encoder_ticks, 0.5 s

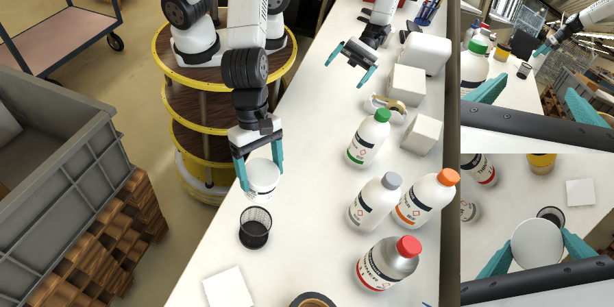R joints -36 40 -48 103 48 33 130, 688 -135 202, 36 7 -93, 20 -98 0, 86. L joints 55 39 -5 129 64 86 20, 422 260 222, 55 -83 -7, -79 -55 27, 110. Camera 1025 -338 773, -58 21 -78, 33 94 1
1638,2506,1499,3225,2600,2422,3524,86,2678,2490,1991,3519,2777,3031,2272,110

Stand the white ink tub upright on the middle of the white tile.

1767,2641,1474,2984,2609,2527,3643,81,2678,2490,1991,3518,2777,3032,2273,110
